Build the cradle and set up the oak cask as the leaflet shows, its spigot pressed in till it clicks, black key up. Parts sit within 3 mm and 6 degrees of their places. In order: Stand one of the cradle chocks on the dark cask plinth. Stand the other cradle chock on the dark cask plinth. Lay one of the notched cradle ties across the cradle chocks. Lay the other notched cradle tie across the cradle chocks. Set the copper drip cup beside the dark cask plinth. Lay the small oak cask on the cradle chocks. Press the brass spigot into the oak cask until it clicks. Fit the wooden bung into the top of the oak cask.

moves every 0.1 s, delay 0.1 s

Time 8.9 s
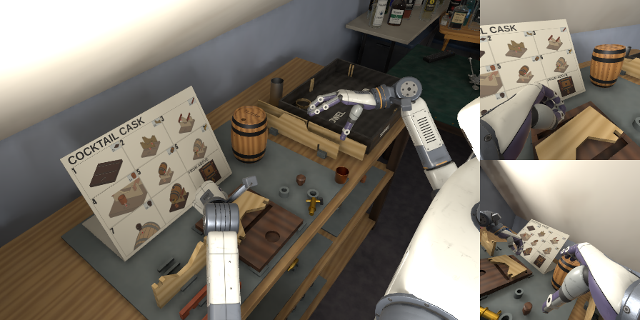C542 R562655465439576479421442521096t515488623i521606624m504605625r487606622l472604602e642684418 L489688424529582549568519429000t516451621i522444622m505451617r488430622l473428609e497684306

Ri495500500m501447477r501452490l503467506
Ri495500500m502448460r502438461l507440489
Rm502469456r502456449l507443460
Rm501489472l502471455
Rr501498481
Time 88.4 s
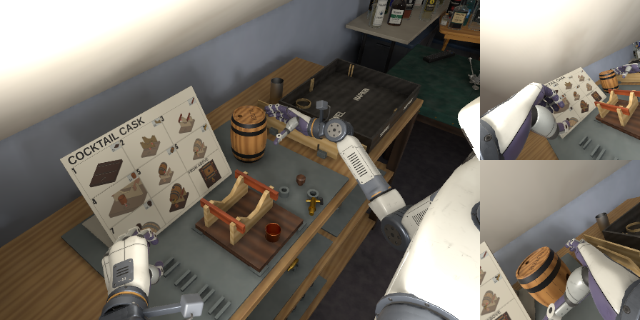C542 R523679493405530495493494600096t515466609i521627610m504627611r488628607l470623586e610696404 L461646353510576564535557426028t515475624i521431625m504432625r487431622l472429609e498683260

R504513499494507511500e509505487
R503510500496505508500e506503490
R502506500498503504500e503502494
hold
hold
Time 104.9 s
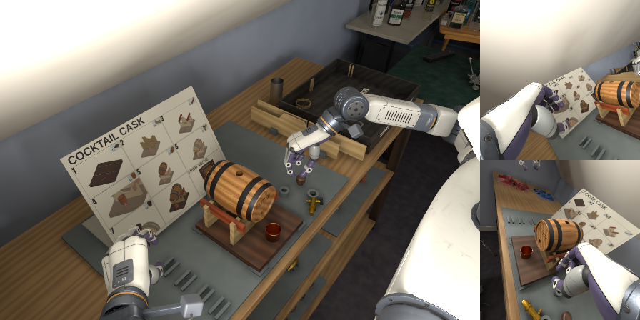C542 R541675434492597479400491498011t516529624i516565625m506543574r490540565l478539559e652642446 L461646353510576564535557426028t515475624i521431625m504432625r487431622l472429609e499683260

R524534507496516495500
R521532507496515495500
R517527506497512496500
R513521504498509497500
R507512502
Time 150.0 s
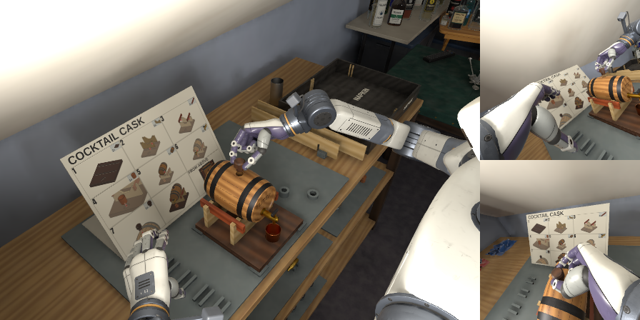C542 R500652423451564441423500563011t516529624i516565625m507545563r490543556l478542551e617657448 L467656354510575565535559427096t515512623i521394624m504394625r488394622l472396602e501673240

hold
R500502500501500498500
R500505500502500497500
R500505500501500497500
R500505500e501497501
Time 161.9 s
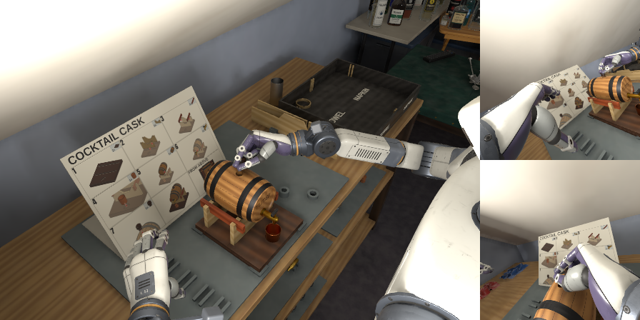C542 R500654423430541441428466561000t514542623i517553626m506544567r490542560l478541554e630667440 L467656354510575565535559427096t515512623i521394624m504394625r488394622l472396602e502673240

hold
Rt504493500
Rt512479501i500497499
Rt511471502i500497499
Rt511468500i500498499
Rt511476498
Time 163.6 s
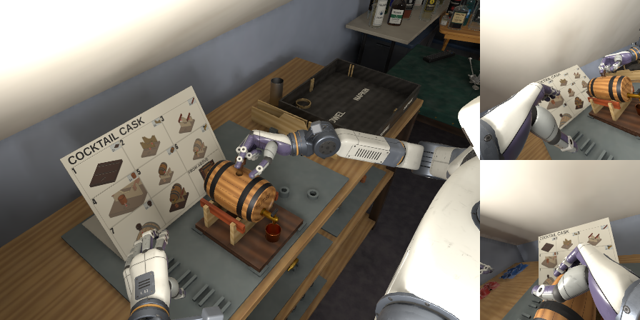C542 R500654423430541441428466561030t544501622i517548624m506544568r490542560l478541554e630667440 L467656354510575565535559427096t515512623i521394624m504394625r488394622l472396602e502673240

R501497501
R501497501
hold
hold
hold
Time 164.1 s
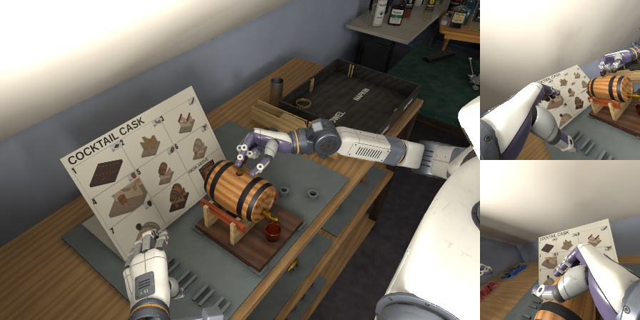C542 R500653423430541441428466561030t544501622i517548624m506544568r490542560l478541554e630667441 L467656354510575565535559427096t515512623i521394624m504394625r488394622l472396602e502673240

Rt507495498i502507502
Rt512492497
Rt512492497i502507502
Rt512495495i501516503
Rt514499494i501515503
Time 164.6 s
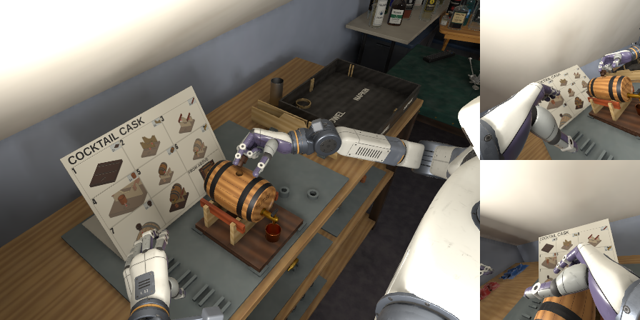C542 R500653423430541441428466561044t558492618i520558627m506544568r490542560l478541554e630667441 L467656354510575565535559427096t515512623i521394624m504394625r488394622l472396602e502673240

Rt514501493i501515502
Rt512501494i501513501
Rt508501495
hold
Ri500508500
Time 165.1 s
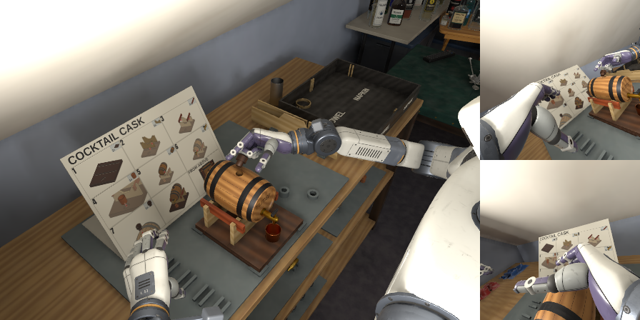C542 R500653423430541441428466561052t575494609i521577629m506544568r490542560l478541554e630667441 L467656354510575565535559427096t515512623i521394624m504394625r488394622l472396602e502673240

Rt501500500i500508500
Ri500508499
Ri500508499
Ri501512498 Li499500500m500501500
Ri501514497 Li498500500m500515500r500507501l500502501
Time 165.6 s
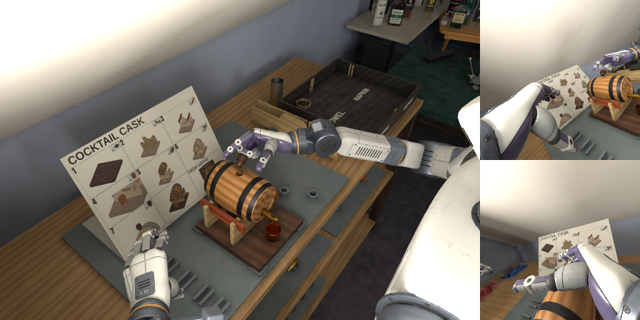C542 R500653423430541441428466561059t576494609i521590628m506544568r490542560l478541554e630667441 L467656354510575565535559427096t515512623i521394624m504394625r488394622l472396602e502673240

Ri501512497 Li496500500m501547485r500535496l501518506
Ri501513496 Li495500499m501555465r502562471l505550499
Ri501514495 Lm502541453r502553451l507562473
Ri501513495 Lm501517465r503527451l505542455
Ri501512494 Lm501505483
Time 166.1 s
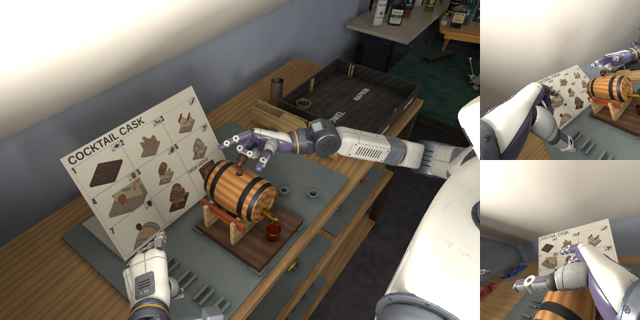C542 R500653423430541441428466561069t576494609i523612622m506544568r490542560l478541554e630667441 L467656354510575565535559427072t515512623i516395623m506455580r490459577l478461580e502673240

Ri501510495 Ll500501481
Ri500507496 Ll501500496
Lm500500499r500500499l501500498
L501500502500500499500t500487501i500515502r500500499l501499498
L502498507499499496500t500483501i499519502
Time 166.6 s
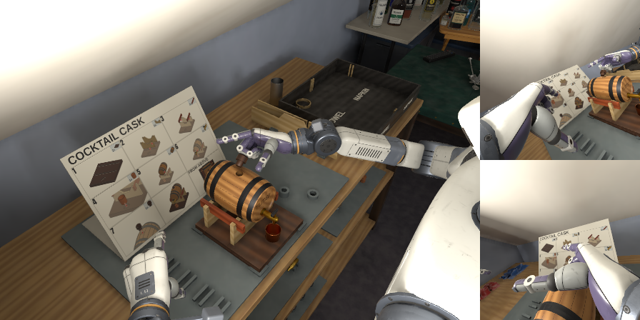C542 R500653423430541441428466561075t576494609i523622616m506544568r490542560l478541554e630667441 L467656354511575565536558427067t515509623i516398624m506456574r490460567l479461561e502673240

L504497514499499492500t500485501i500517501l500500498
R500500501 L506496520499499489500t500487500i500513500
L508496524498498487500t500486500i500513500
L509495527497497485500t500487500i500513500
L510494529496497484500t500489500i500512500
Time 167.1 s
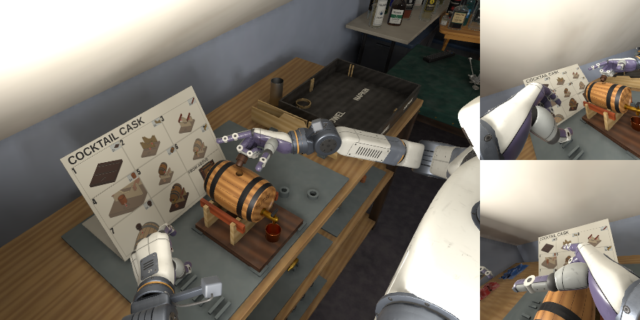C542 R500653423430541441428466561075t576494609i523623616m506544568r490542560l478541554e630666441 L471654365524574563549547426030t515485624i515424625m506456574r490460566l479461560e494674250

L511494531495497485500t500491500i500505500
L512494532495496485500t500492500i500504500
L512494534494495485500t500498499i500505499
L513493535493494486500t500501500i500501500
L514492536493493488500t500494499i500507499r500500499
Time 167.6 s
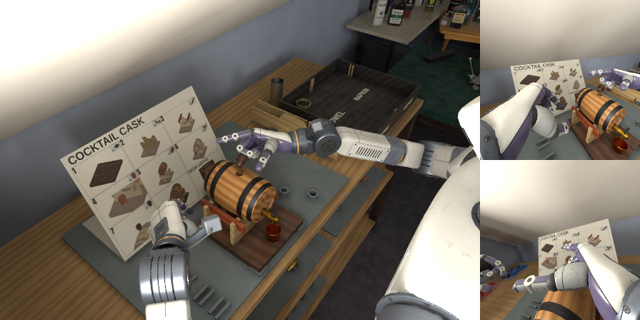C542 R500653423430541441428466561075t576494609i523623616m506544568r490542560l478541554e630666441 L478651381539572558564524427017t515476624i516432625m506456574r490460566l479461560e485675272

L515492538493492489500t500501501i500499501r500500499
L515492540493490490500t501493499i501506499
L516492541493488491500t500501500i500498500r500500501
L517492541494486493500i499499500
L517492540496485496500t500502501
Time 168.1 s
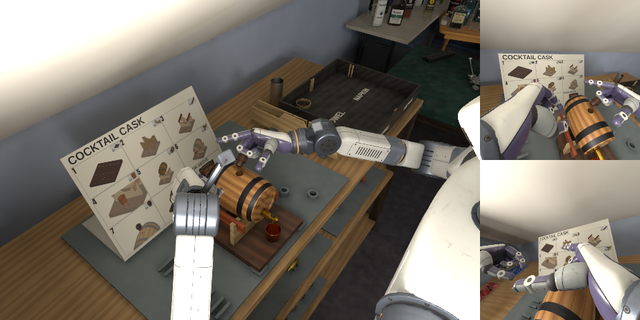C542 R500653423430541441428466561075t576494609i523623616m506544568r490542560l478541554e630666441 L486647402540572557579503439013t515473624i516434625m506456574r490460566l479461559e482673300

L517492538498484498500
L516496535499486499500e505489540
L514504530499490500500e501489525
L511511524499493501500e497489513
L508513517e496492505
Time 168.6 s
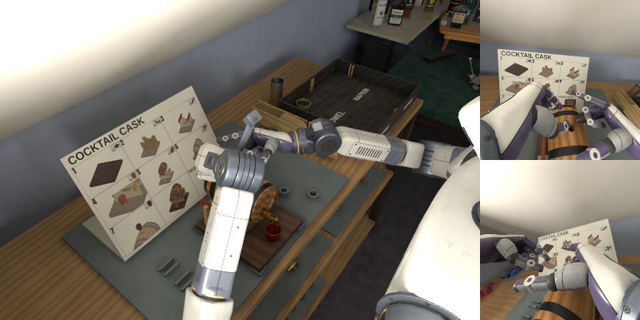C542 R500653423430541441428466561075t576494609i523623616m506544568r490542560l478541554e630666441 L494647419529573562590500457014t515474625i515433625m506456574r490460566l479461559e484667318

L505512511e497497501
L502507505
hold
hold
hold
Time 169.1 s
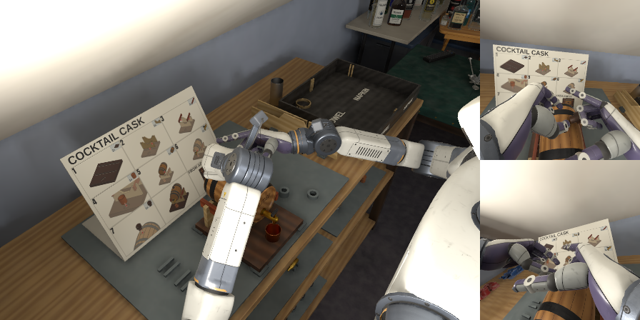C542 R500653423430541441428466561075t576494609i523623616m506544568r490542560l478541554e630666441 L495650422528573562591501458014t515474625i515433625m506456574r490460566l479461559e483667318

hold
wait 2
L503506505
L506512510500501499500e500499501
L508516513e496495500
L507516513e498496501
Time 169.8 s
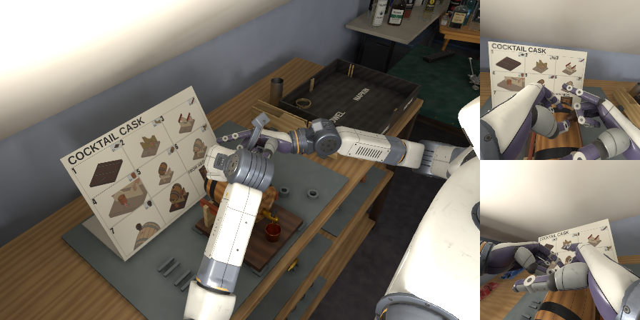C542 R500653423430541441428466561075t576494609i523623616m506544568r490542560l478541554e630666441 L497654425529573562590500457014t515474625i515433625m506456574r490460566l479461559e483666319

L506514511e503502503
L504510508
L502506504
hold
hold
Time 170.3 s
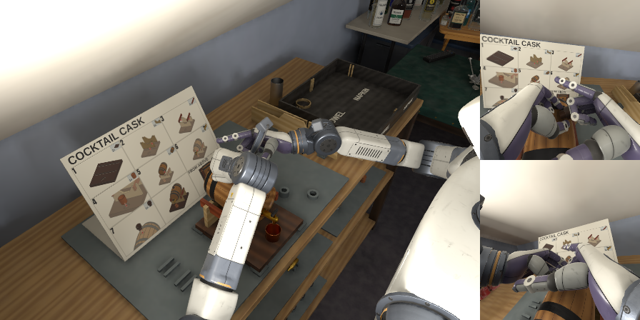C542 R500653423430541441428466561075t576494609i523623616m506544568r490542560l478541554e630666441 L499659429529573562590500457014t515474625i515433625m506456574r490460566l479461559e484667320

hold
Lt500494500i500504500
hold
Lt499494500i500504500
Lt499495500i500505500
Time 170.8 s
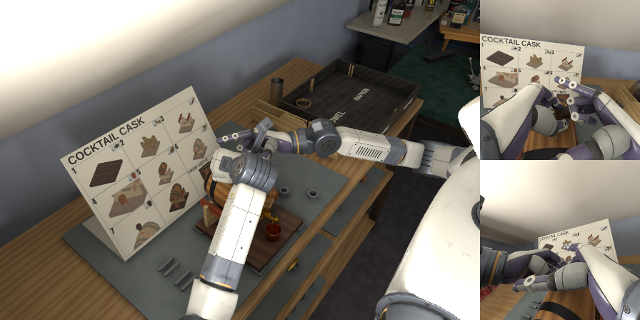C542 R500653423430541441428466561075t576494609i523623616m506544568r490542560l478541554e630666441 L499659429529573562590500457007t515469625i515436625m506456574r490460566l479461559e484667320

Lt500495500
Lt500498499i500501499
Lt501493498i501506498m500500499r500500499l500500499
Lt501488496i502511496m500500497r500500497l500500497
Lt501485495i502514496l501500497
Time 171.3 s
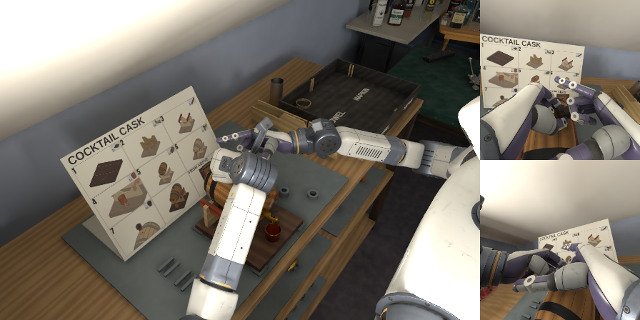C542 R500653423430541441428466561075t576494609i523623616m506544568r490542560l478541554e630666441 L499659429529573562590500457004t515467625i515438625m506456573r490460565l478461558e484667320

Lm500500497r500500497
Lm500500497r500500497l501499498
Lm500500497r500500497l501499498
Lm500500497r500500497l500500498
Lm500500497r500500497l500500498
hold
R501500501 Lm500500497r500499497l500499498
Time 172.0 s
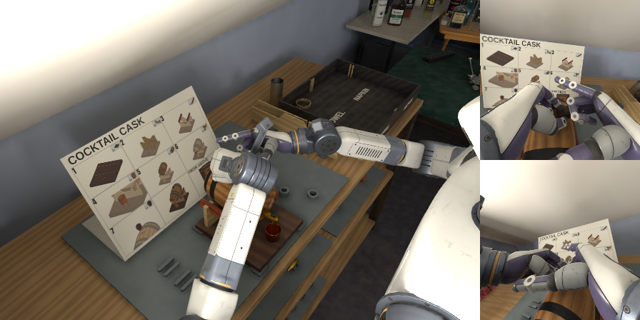C542 R500653423430541441428466561075t576494609i523623616m506544568r490542560l478541554e630666441 L499659429529573562590500457004t515466624i515438625m506456567r490460559l479460553e484667320

R506497505
R512493510 Li502514495m500500497l500499498
R517489516497500499500 Lm500499498r499499499l500499499
R519487520493500498500 L500499500
R516490520489500495500 L499494499501501500500
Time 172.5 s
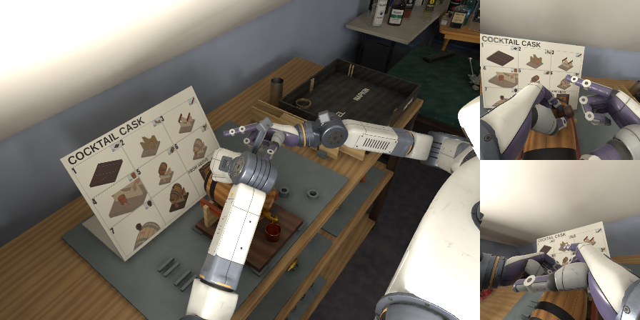C542 R507649429431540440428469562075t576494609i523623616m506544568r490542560l478541554e638658444 L499659429529573562590500457004t515466624i515439625m506455563r490459557l478459551e484667320

R511493519485500494500 L498488497502501498500t502486496m500500499r500498499
R508495517483500493500 L498488495505503495500
R508495516482500492500 L499492494508504493500
R508495515483500492500 L500494494510505490500
R508495515483500493500 L501493493512506489500
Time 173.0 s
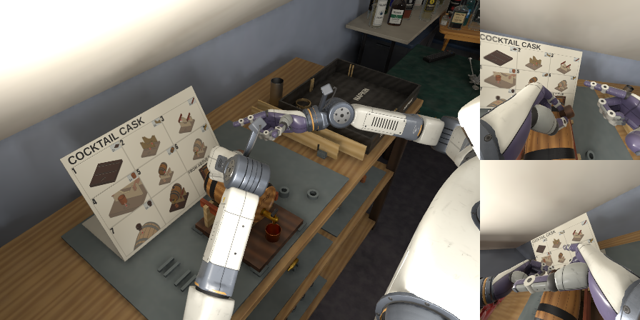C542 R512646438435529430426498567075t576494609i523623616m506544568r490542560l478541554e642651447 L499654426540563567588496452004t515466625i515439625m506455562r490457556l478458551e484669315

R507496514485500494500 L500493493512506489500
R506497512486500494500 L500494494511505490500
R505497510489500495500 L499495496508504493500
R504498508492500497500 L500497497506503495500
R502499504496500498500
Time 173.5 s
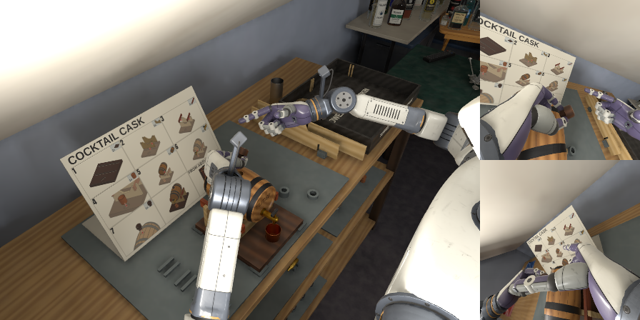C542 R515644443437518424427519566075t576494609i523623616m506544568r490542560l478541554e643650447 L500650424554544572582492444004t515466625i515439625m506455562r490457556l478458551e485674307

hold
hold
R500500500 L500500500500500499500
hold
hold
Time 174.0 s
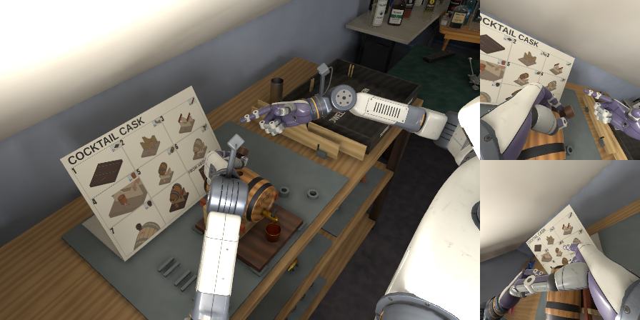C542 R515644444437518424427521565075t576494609i523623616m506544568r490542560l478541554e643649447 L500650424555543572582491444004t515466625i515439625m506455562r490457556l478458551e486675307

R499500499t468498513i492472509m500500507r500499506l501498505
R498501497t439506516
R496501495i494477506m500500505r500499505
R495501495t469510502i499483501
R495501494t491509499i500486500
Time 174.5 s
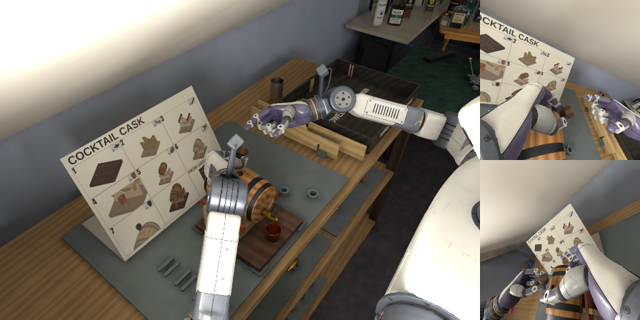C542 R514644442437518424427521565053t517500625i515592625m506544574r490540566l479539559e642650447 L500650424555543572582491444004t515466625i515439625m506455562r490457556l478458551e486675307

R494502492t498510499i500487500
R494502491t500512500
R494502491t500512500i500495500
R494501493500501500500t500505500i500495500
R495501495t500503500
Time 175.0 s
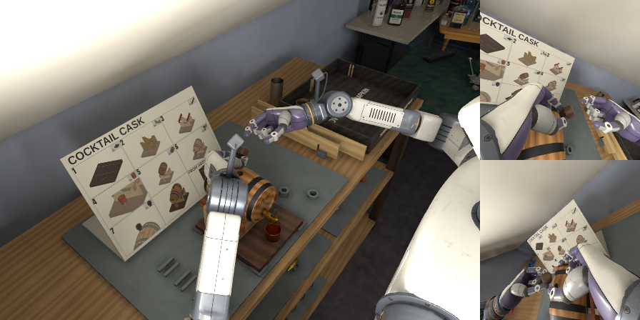C542 R511645438437518425427521566030t515516624i515577625m506544574r490540566l479539559e639651448 L500650424555543572582491444004t515466625i515439625m506455562r490457556l478458551e486675307

R496501496t500502500i500498500
R497501496t500507499i501493499m500500499r500500499
Rt500502500i500500501m500500501r499500500
Rt501507499i501493499m500500499r500500499
Rt500498501i500503501m500500501r500500501
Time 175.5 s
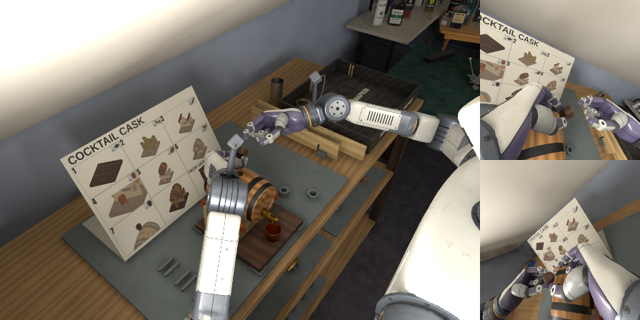C542 R509645437436518425428521566023t515520624i515573625m506544574r490540566l479539559e638651448 L500650424555543572582491444004t515466625i515439625m506455562r490457556l478458551e486675307

Ri500503500
hold
hold
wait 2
R495502495499499500500
R491503489498498499500
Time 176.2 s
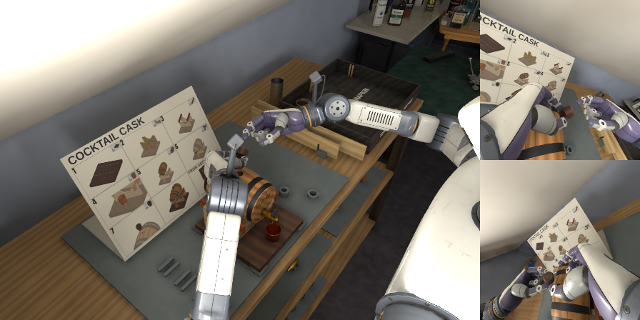C542 R509645437436518425428521566026t515518625i515576625m506544575r490540566l479539559e638652448 L500650424555543572582491444004t515466625i515439625m506455562r490457556l478458551e486675307

R487503485 L499500500
R487503485
R489502487
R493502490
R497501495
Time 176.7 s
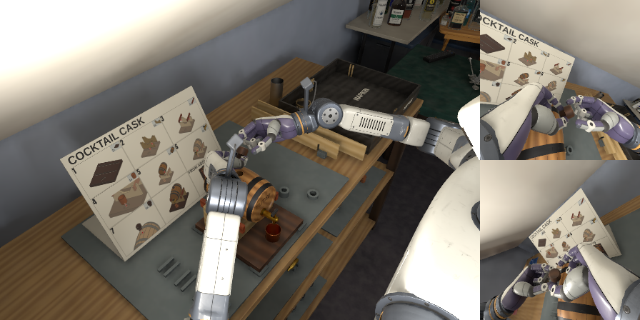C542 R503647430438517423427522564026t515518625i515576625m506544575r490540566l479539559e632654448 L499650424555543572582491444004t515466625i515439625m506455562r490457556l478458551e486675307

hold
R500500500
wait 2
Rt500506500i500495500
hold
Rt500506500i500495500
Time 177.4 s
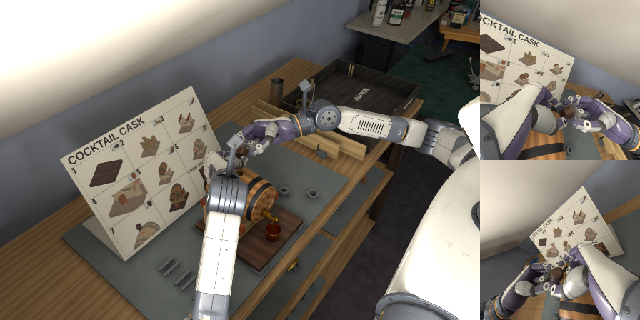C542 R503647429438517423427522564021t515522625i516572626m506544575r490540566l479539559e631655448 L499650424555543572582491444004t515466625i515439625m506455562r490457556l478458551e485675307

Rt500505500i500495500
Rt500505500i500495500
Rt500505500i500495500
Rt500505500i500499500
Rt500506498i500494498m500500499r500500499
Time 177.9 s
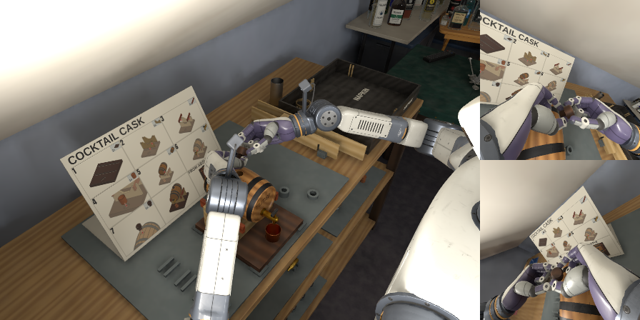C542 R503647429438517423427522564013t515528625i516568626m506544575r490540566l479539559e631655448 L499650424555543572582491444004t515466625i515439625m506455562r490457556l478458551e485675307

Rt501512496i501487496m500500497r500500497l500501498
Rt501516494i502482494l501500497
Rm500500497r500500497l501500497
Rt501516495m500500497r500500497l501500497
Rm500500497r500500497
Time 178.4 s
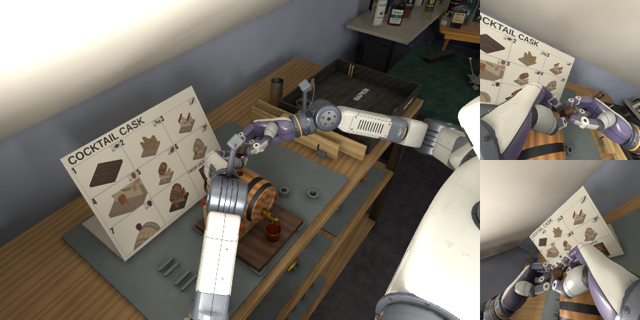C542 R503647429438517423427522564011t515529624i515566625m506544571r490540562l479539556e631655448 L500650424555543572582491443004t515466625i515439625m506455562r490457556l478458551e486675307

Rm500500497r500500497l500500498
Rm500500497r500500497l500500498
Lt501489496i501510497
Rm500500497r500501497l500501498 Lt500496499i500503499
Lt500501500i500499500
Rm500500497 Lt500503500i500497500
Lt500505500i500495500
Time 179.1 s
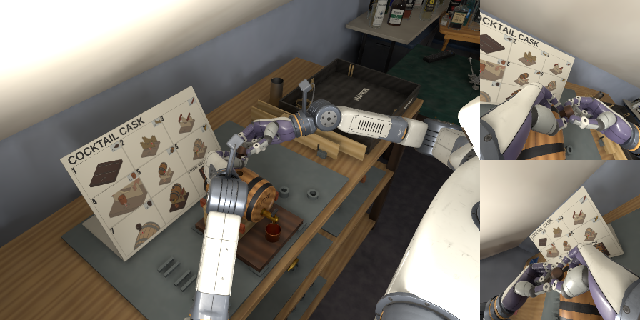C542 R503647429438517423427522564011t515529624i515566625m507544565r490541557l479540552e631655448 L500650424555543572582491444007t515468625i515437625m506455562r490457556l478458551e485675307

Rm500501498r499501499l500501499 Lt500511500i500491500m500501505r500502503l500501501
Lt500508500i500494500m500501504r500503504l501502505
Lm500500506r500501505l500501504
Rr500502499l500501500 Lm500500506r500501503l500501503
Lt500499500m500500506r500500502l500500502
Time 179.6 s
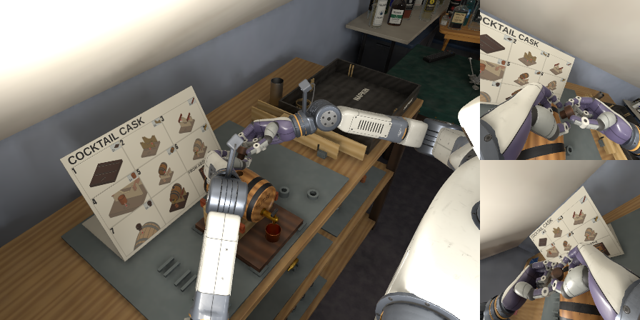C542 R503647429438517423427522564012t515529624i515566625m507545563r490542556l478541551e631655448 L499650424555543572582491444020t515477625i515429625m506456569r490459561l478460555e485675307

Lm500500502r500500502
Lm500500502r500500502l501500502
Lm500500502r500500502
Lr500500502l500500502
L500500499r500500502
L497497495r500500502
L492494490
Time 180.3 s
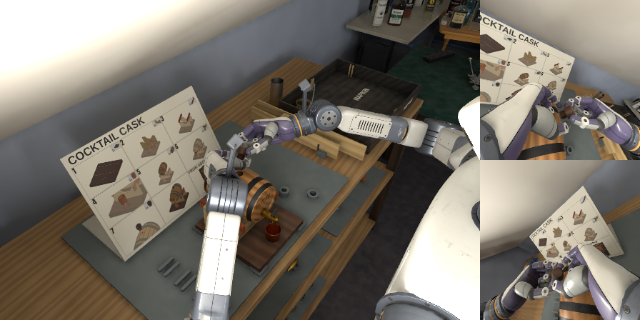C542 R503647429438517423427522564012t515529624i515566625m507545563r490543556l478542551e631655448 L499650424555543572582491444019t515476625i515429625m506456574r490459565l478460559e485675306

L487490484l501501501e488492485
L483488479
R499500499502500499500 L477486475
R499500498505500498500e498493504 L473486474
R499500497508500496500 L473486475
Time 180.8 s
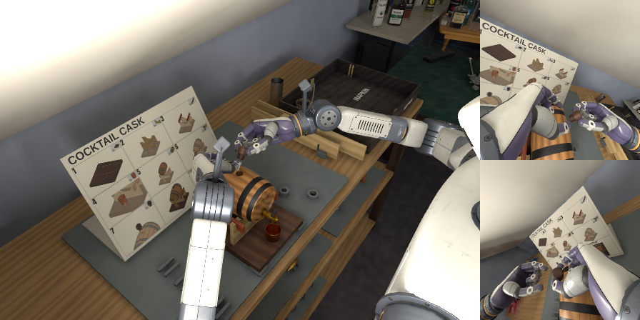C542 R503647429438519424427522565012t515529624i515566625m507545563r490543556l478542551e631654449 L491644414554543572582491444019t515476625i515429625m506456574r490459566l479461560e479670296

R499500497510500495500 L475488477
R498501495513500493500 L479490482
R497501494515500492500 L484493487
R497501494516500492500 L491496493
R497500494516500492500
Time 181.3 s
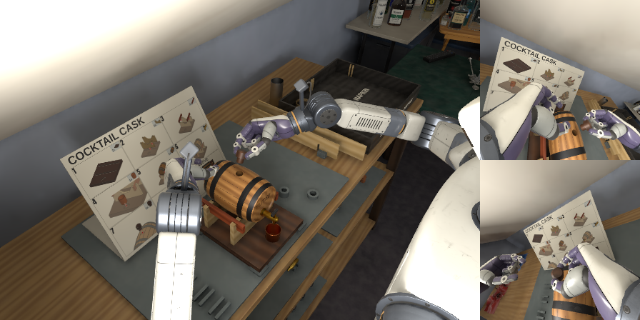C542 R502648427442542430429516569012t515529624i515566625m507545563r490543556l478542551e626649451 L480639404554543572582491444019t515476625i515429625m506456574r490459566l479461560e475666288

R497500494516500492500
R498500493516500492500
R498501493516500491500
R497501493516500492500
R497501494514500493500
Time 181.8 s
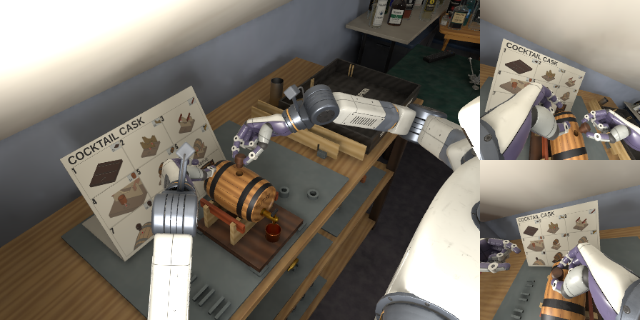C542 R501650424450567446431506572012t515529624i515566625m507545563r490543556l478542551e617646454 L479639404555543572582491444019t515476625i515429625m506456574r490459566l479461560e475666288

R498502495512500494500
R499505497508500496500
R499509498504500497500
R499507499502500499500
hold
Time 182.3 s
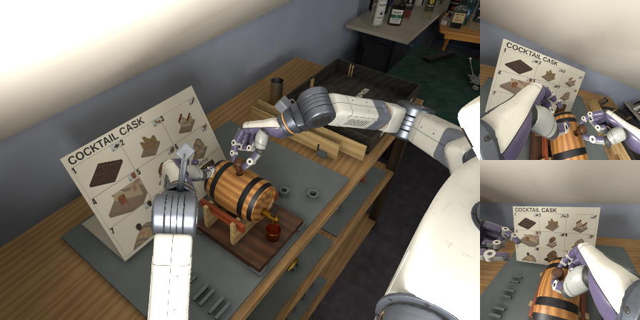C542 R500653422456579457431501573012t515529624i515566625m507545563r490543556l478542551e612645454 L479639404555543572582491444019t515476625i515429625m506456574r490459566l479461560e475666288

hold
hold
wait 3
R501501500500500499500
R501502500500500498500
R500502500
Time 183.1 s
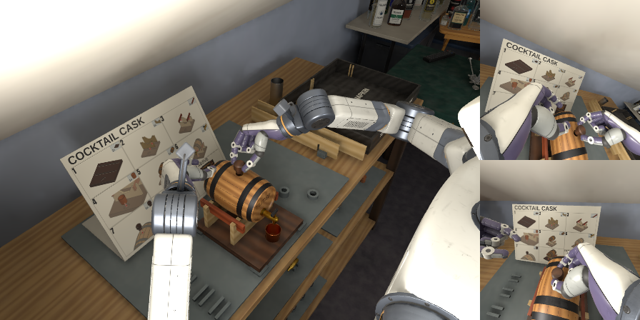C542 R500653422457579458431501572012t515529624i515566625m507545563r490543556l478542551e611645454 L480639404555543572582491444019t515476625i515429625m506456574r490459566l479461560e475666288

R500502500
R500503500
R500504500
R500504500t500516495
R500505500
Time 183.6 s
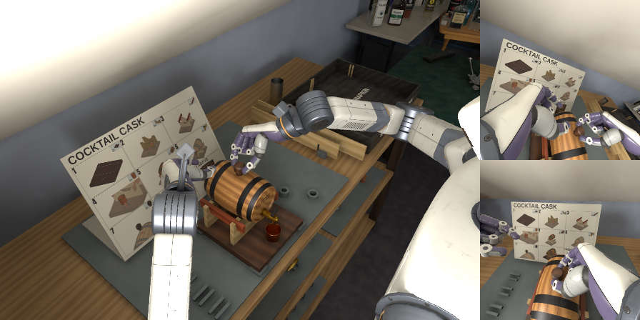C542 R500655422457580458431501572012t515529624i515566625m507545563r490543556l478542551e612646453 L480639404555543572582491444019t515476625i515429625m506456574r490459566l479461560e475666288

R500505500
R500505500
R500504500
R500504500
R500503500
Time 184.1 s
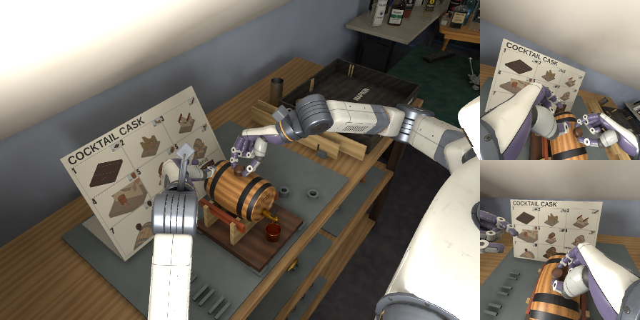C542 R500657422457580458431501572012t514529624i515566625m507545563r490543556l478542551e612647453 L479639404555543572582491444019t515476625i515429625m506456574r490459566l479461560e475666288

R500502501
hold
R500502500
hold
hold
